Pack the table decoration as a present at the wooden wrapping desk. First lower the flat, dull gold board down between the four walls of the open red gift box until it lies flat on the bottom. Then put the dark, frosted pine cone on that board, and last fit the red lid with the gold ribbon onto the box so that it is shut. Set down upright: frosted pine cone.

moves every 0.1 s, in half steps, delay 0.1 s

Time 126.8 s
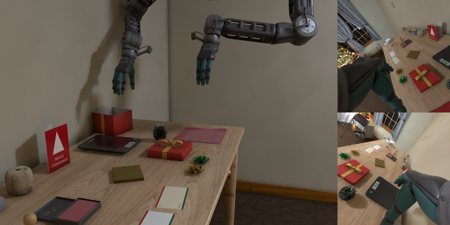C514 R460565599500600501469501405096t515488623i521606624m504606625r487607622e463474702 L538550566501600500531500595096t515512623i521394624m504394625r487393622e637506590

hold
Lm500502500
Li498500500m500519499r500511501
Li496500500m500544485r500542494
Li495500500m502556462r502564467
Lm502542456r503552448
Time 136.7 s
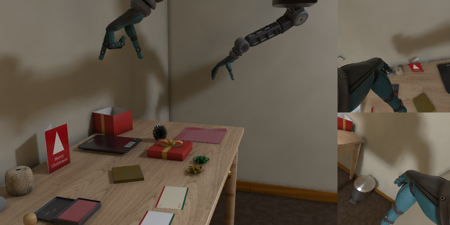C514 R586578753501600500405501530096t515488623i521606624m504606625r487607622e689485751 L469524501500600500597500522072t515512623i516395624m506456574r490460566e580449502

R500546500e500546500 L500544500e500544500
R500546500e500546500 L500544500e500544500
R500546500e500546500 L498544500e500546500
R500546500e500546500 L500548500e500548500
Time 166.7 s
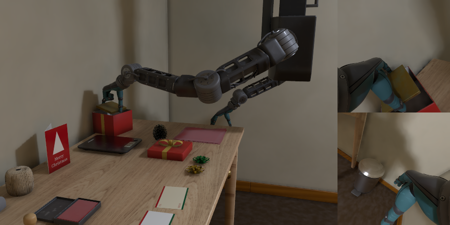C514 R587653753501600500405501530096t515488623i521606624m504606625r487607622e690563751 L437591626482598511582521446063t516506624i515401625m507455563r489457556e541557560

L504520496
L502524496500500498500
L500530498498500494500
L498538502493500488500
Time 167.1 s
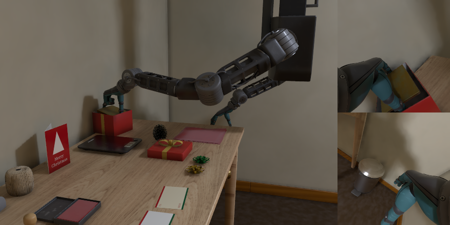C514 R587653753501600500405501530096t515488623i521606624m504606625r487607622e690563751 L438595625483598511582521446063t516506624i515401625m507455563r489457556e542559560

L496544504487500481500
L496548504483498477500
L498548504487492481500
L500546500491484488500
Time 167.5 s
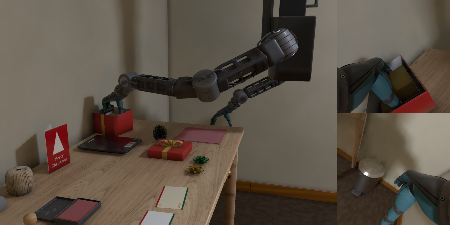C514 R586653753501600500405501530096t515488623i521606624m504606625r487607622e690563751 L438604625495600504584507446063t515506624i515401625m507455563r489457556e540556568

L502544498496480494500
L502538498498482498500t499480502
L500528500500488500500
L500520500
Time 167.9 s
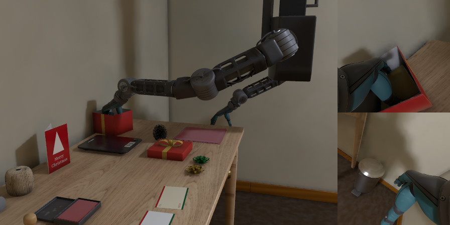C514 R587653753501600500405501530096t515488623i521606624m504606625r487607622e690563751 L438613625500600500590500456063t515506624i515401625m507455563r489457556e539556573

L500510500
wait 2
L500502500t500490502i501510502
Lt500499500i500501500
Lt500502500i500498500
Lt500503500i500496500
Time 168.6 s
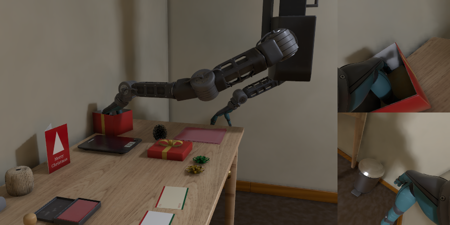C514 R586653753501600500405501530096t515488623i521606624m504606625r487607622e690563751 L438616625500600500591500458064t514507624i515401625m507455563r489457556e540557574

hold
hold
hold
Lt500502499
L500496500
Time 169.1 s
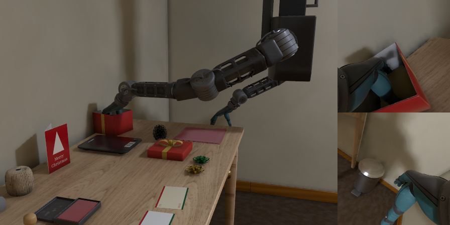C514 R586653753501600500405501530096t515488623i521606624m504606625r487607622e690563751 L438616625500600500591500458067t515509624i515397625m507455563r489457556e540557574

L500486500t500503499
L500482500
hold
hold
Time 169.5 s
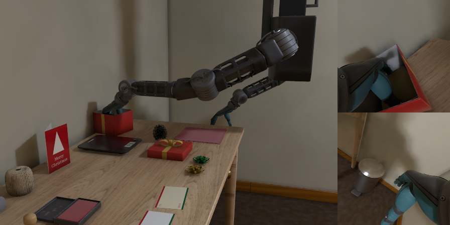C514 R587653753501600500405501530096t515488623i521606624m504606625r487607622e690563751 L438614625500600500591500458068t515509624i515398625m507455563r489457556e540557573

Li499498499
Lt500502499
L500496500t500494501i500506500m499501512r501502510
L500480500t500492501i500507501
L500458500t501492501i501507501
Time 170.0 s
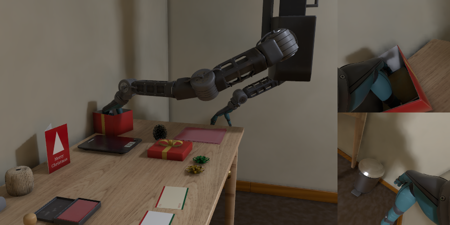C514 R586653753501600500405501530096t515488623i521606624m504606625r487607622e690563751 L438613625500600500591500458066t515509623i514399625m507456565r490458557e539557573

L498432500t500494500i500506500r500500503
L500416500t500495500
L500404500t500499500i500499500e487466481
L506402498t500491501i500507501m500500499r500500499
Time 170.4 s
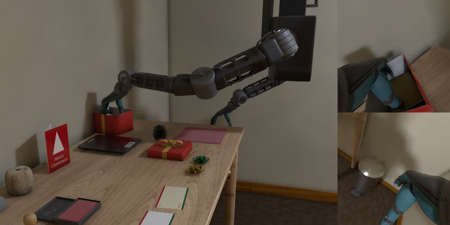C514 R586653753501600500405501530096t515488623i521606624m504606625r487607622e690563751 L438601625500600500591500458052t515500624i515409625m506456574r490459566e538554570

L525408480500502500500t500499500i500501500m501500500r500501500
L552424463500504498500t500494500i500508500m500500499r500500499
L583452439500506498500t501490500i501511500m500500497r500500497
L604478426500508498500t500501500i500498500m500500501r500500501
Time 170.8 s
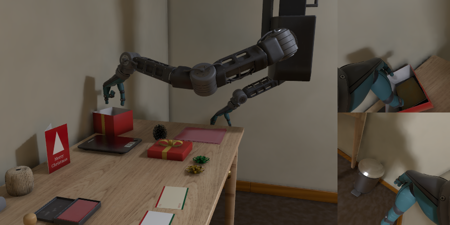C514 R586653753501600500405501530096t515488623i521606624m504606625r487607622e690563751 L443583622500600500590500457046t515495625i515412626m506456574r490460566e538550561

L615494419500508498500m500500501
L617496419500508498500r500500502e570502370
L615496419502508498500e576484371
L613496417502510498500e585466375
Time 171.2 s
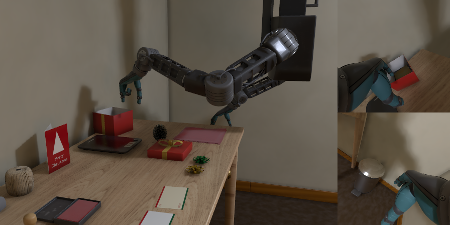C514 R587653753501600500405501530096t515488623i521606624m504606625r487607622e690563751 L465579607499600500588500452047t515495625i515411626m506456574r490460566e550554536

L613500417500510498500e593444378
L610510421500508498500
L585544441
L552574465500504498500
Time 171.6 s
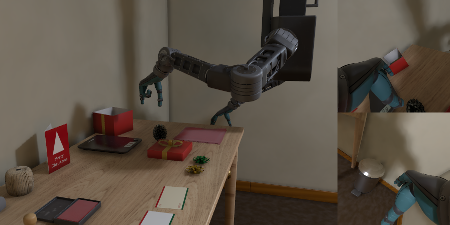C514 R586653753501600500405501530096t515488623i521606624m504606625r487607622e690563751 L488579591499600500585501447048t515496625i515410626m506456574r490460566e568543511

L523578487
L508558496
L500532498
hold
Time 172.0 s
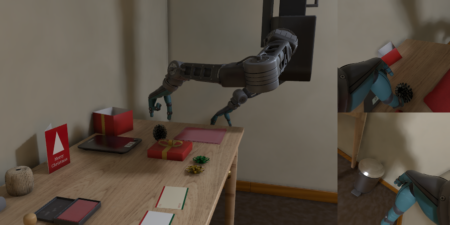C514 R587653753501600500405501530096t515488623i521606624m504606625r487607622e690563751 L495592587500600500584500445048t515496625i515410626m506456574r490460566e575538506

hold
hold
L502512496t500499500i500501500
L502524494t500493500i500507500m500500498r500500499
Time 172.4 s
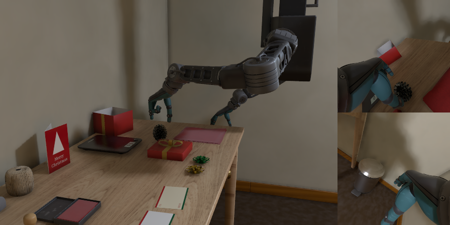C514 R586653753501600500405501530096t515488623i521606624m504606625r487607622e690563751 L495594586500600500584500445048t515496625i515410626m506456574r490460566e575539506

L504540494t500498500i500502500m501500500r499500500
L502544498502500500500t500491500i500508500m500500498r500500498
L500544500t500502500i500497500m500500501r500500501
L498538500500500500500
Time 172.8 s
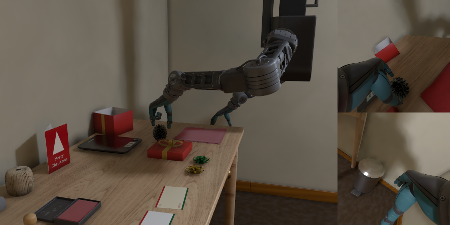C514 R586653753501600500405501530096t515488623i521606624m504606625r487607622e690563751 L495601586500600500584500445039t515490625i515416626m506456573r490460565e576540506

L500530500
L502522500
L500512500
hold
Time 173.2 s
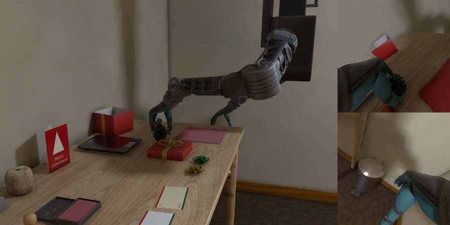C514 R586653753501600500405501530096t515488623i521606624m504606625r487607622e690563751 L495607585500600500584500445045t515494625i515412626m506456574r490460566e576543507

hold
Lm500500501
hold
Lt500497500i500503500
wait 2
Lt500498500i500503500
Lt500498500i500503500
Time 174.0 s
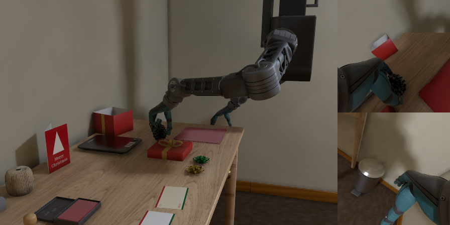C514 R586653753501600500405501530096t515488623i521606624m504606625r487607622e690563751 L495607586500600500584500445041t515492625i515414626m506456574r490460566e576543507

Lt500498500i500503500
Lt500498500i500499500
Lt500497500
hold
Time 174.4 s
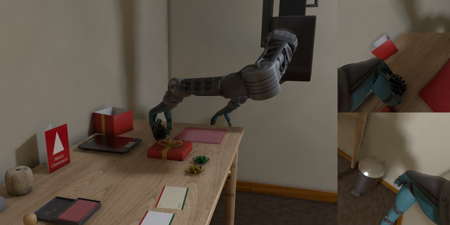C514 R586653753501600500405501530096t515488623i521606624m504606625r487607622e690563751 L495607586500600500584500445038t515489625i515415626m506456574r490460566e576543507

Lt500497500i500499500
Lt500497500i500499500
Lt500497500i500499500
Lt500497500i500499500
Lt500497500i500499500
Lt500497500i500499500
Lt500497500i500498500
Lt500497500
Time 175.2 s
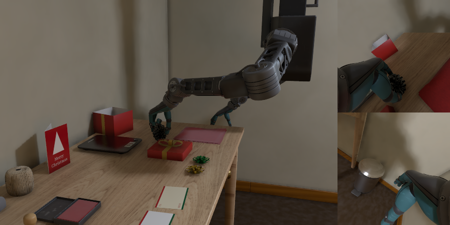C514 R586653753501600500405501530096t515488623i521606624m504606625r487607622e690563751 L495607586500600500584500445033t515483625i515413626m506456574r490460566e576543507

Lt500501500
Lt500496499i500504500m500500499r500500499
Lt501492498i501509500m500500497r500500497
Lt501488498i501513500
Lm500500497r500500497
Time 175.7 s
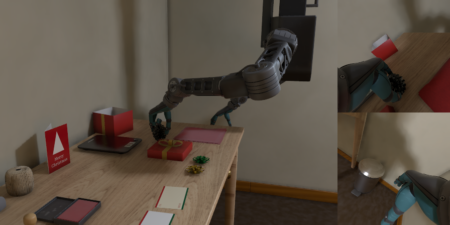C514 R586653753501600500405501530096t515488623i521606624m504606625r487607622e690563751 L495607586500600500584500445030t515481624i515415626m506456573r490460565e576543507

Lt500489498i501512499m500500497r500500497
Lt500488498m500500497
Li501512499m500500497r500500497
Lm500500497r500499497
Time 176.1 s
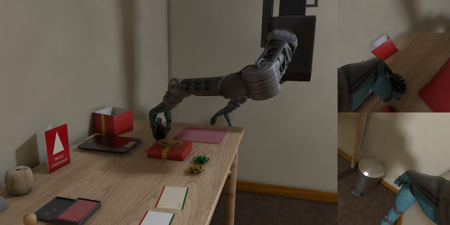C514 R586653753501600500405501530096t515488623i521606624m504606625r487607622e690563751 L495607586500600500584500445029t515480624i515416626m506456569r490460561e576543507

L500500500
L500498500m500500497r500499497
L500482500
L500462500
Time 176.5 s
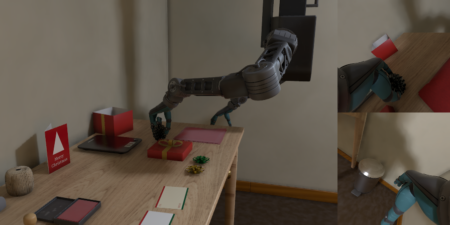C514 R586653753501600500405501530096t515488623i521606624m504606625r487607622e690563751 L495607586500600500584500445029t515480624i515416626m506456566r490459558e576543507

L500432500t502487498m500499498r500499499
L498408498
L490388507
L477386515
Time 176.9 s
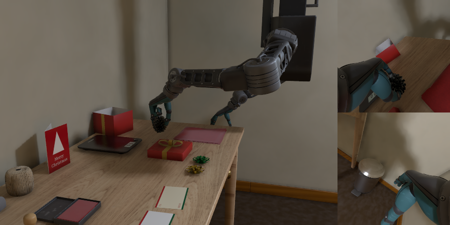C514 R586653753501600500405501530096t515488623i521606624m504606625r487607622e690563751 L495595586500600500584500445029t515480624i515416626m506455563r490458556e576538505

L448406537
L419434559
L398466576
L391486583
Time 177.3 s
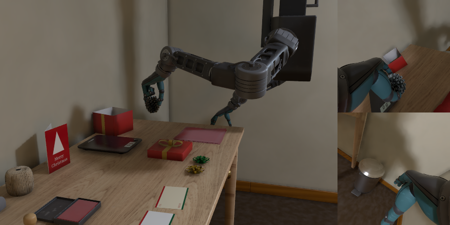C514 R587653752501600500405501530096t515488623i521606624m504606625r487607622e690563751 L486576592500600500584500445029t516480624i515416626m506455563r490457556e566545514

L389498583
L387502581
L387502581
L388502579
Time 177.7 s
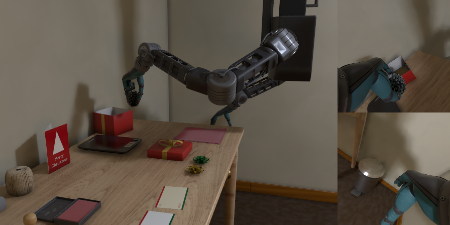C514 R586653752501600500405501530096t515488623i521606624m504606625r487607622e690563751 L463574608501600500584499445029t516480624i515416626m506455563r490457556e548553538

L396504572
L409508561
L438520542
L467528520
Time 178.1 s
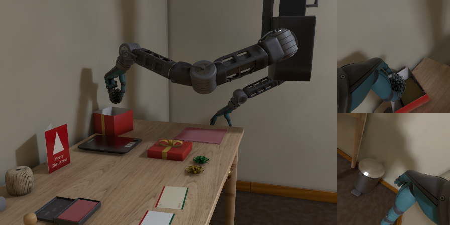C514 R586653753501600500405501530096t515488623i521606624m504606625r487607622e690563751 L443575623502600500584499445029t516480624i515416626m506455563r490457556e536546563

L486526503
L496512498500500502500
hold
hold
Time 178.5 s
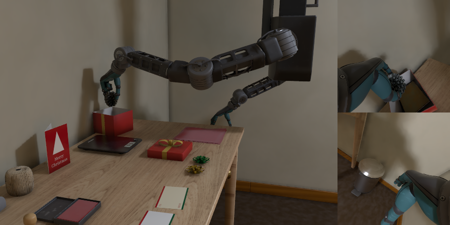C514 R587653752501600500405501530096t515488623i521606624m504606625r487607622e690563751 L438579625501600500584500445029t516480624i515416626m506455563r490457556e535545569

hold
L504520494
L508540492500502502500e507518482
L508564492
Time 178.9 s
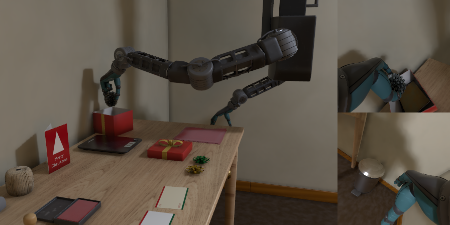C514 R586653753501600500405501530096t515488623i521606624m504606625r487607622e690563751 L438579625500600500584500445029t516480624i515416626m506455563r490457556e535546568

L504574496
L500580500
L500574502
L500560500
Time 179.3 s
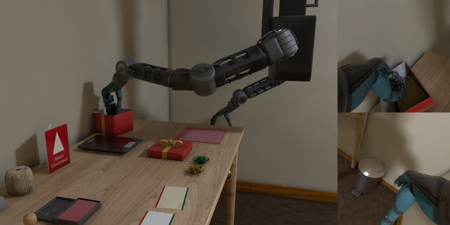C514 R587653753501600500405501530096t515488623i521606624m504606625r487607622e690563751 L439594624500600500583501444029t516480624i515416626m506455563r490457556e537551567

L500540498
L500520500
hold
hold
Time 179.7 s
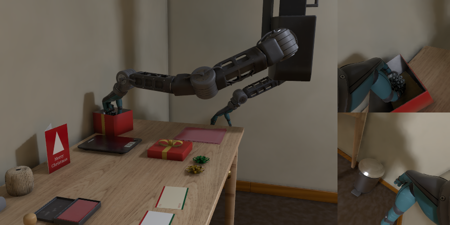C514 R586653753501600500405501530096t515488623i521606624m504606625r487607622e690563751 L439603624500600500583501444029t516480624i515416626m506455563r490457556e539554569

hold
L506500496
L514500493
L517500491
L520500493500500498500
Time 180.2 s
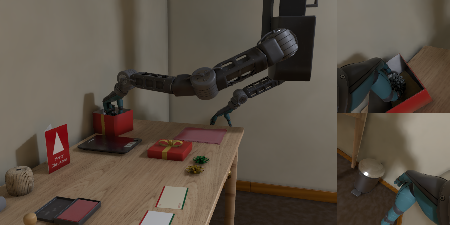C514 R586653753501600500405501530096t515488623i521606624m504606625r487607622e690563751 L441603623499600500583501444029t516480624i515416626m506455563r490457556e539555567

L518500493
L516500493
hold
L504500498
